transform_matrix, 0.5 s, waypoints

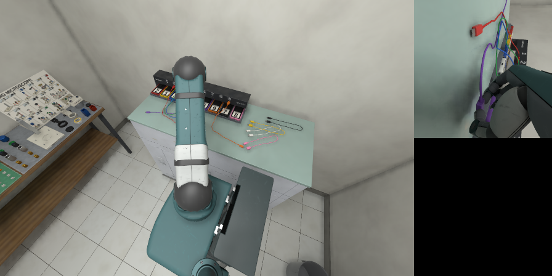R 277 -487 21, -24 -72 -66, 95 -32 0, 4, tips 17 32 107, 19 59 108, 7 44 68. Base. Head -66 55. Camera -31 107 784, 23 -52 -82, -91 -41 0
matrix: 0.213 0.948 -0.238 0.277 0.620 -0.319 -0.717 -0.487 -0.755 0.005 -0.656 0.021; gripper: 0.004; thumb: 0.017 0.032 0.107; index: 0.019 0.059 0.108; middle: 0.007 0.044 0.068
base: 0.000 0.000 0.000
head: -1.151 0.959

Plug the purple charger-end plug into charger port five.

matrix: 0.213 0.947 -0.239 0.277 0.620 -0.320 -0.716 -0.487 -0.755 0.004 -0.656 0.045; gripper: 0.000; thumb: 0.019 0.043 0.101; index: 0.020 0.050 0.103; middle: 0.007 0.045 0.063
